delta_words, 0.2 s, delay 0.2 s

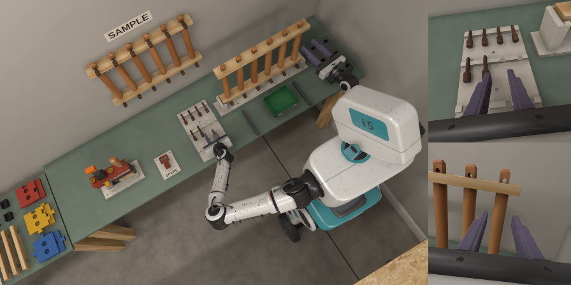R 284 1339 909, -59 0 80, 80 0 59, 48. L -208 1582 582, -36 64 68, 87 -3 49, 32. Base. Camera 1631, -11 94 32, 99 12 0

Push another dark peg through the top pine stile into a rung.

R right 0 L left 27 down 8 near 18 tipnear 1 tipleft 1
